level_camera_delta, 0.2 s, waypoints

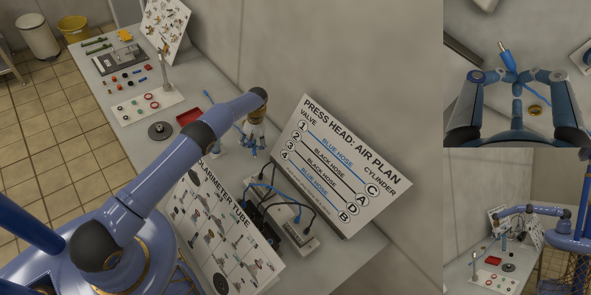R 129 934 686, 3 99 -10, -69 9 72, 6, tips 0 -10 133, 10 6 132, -10 6 132. Base. Camera 982, 0 81 59, 100 0 0

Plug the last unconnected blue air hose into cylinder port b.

R504478498503490502494t500505496i492496495m507496496 B500500500
